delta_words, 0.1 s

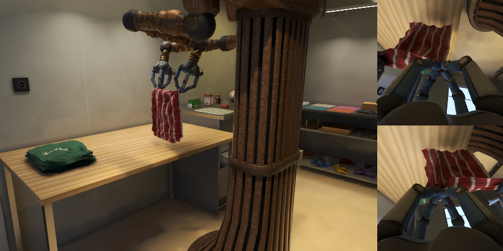R -187 146 1739, -13 91 -38, 4 -38 -92, 4, tips 0 -10 176, 5 2 172, 0 13 176, -9 -1 174. L -42 145 1601, -38 91 -15, 92 38 -1, 5, tips 0 13 173, 9 3 171, 0 -12 173, -15 0 174. Base. Camera 1319, 0 22 98, 100 0 0

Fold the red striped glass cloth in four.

R right 17 down 1 away 15 tipaway 2 tipright 2 close 4t500525481i471499475m500463470r533501472 L right 17 down 5 away 15 tipaway 2 cw 1 tipright 2 close 5t500482487i472497478m500530476r533500475 B500500500
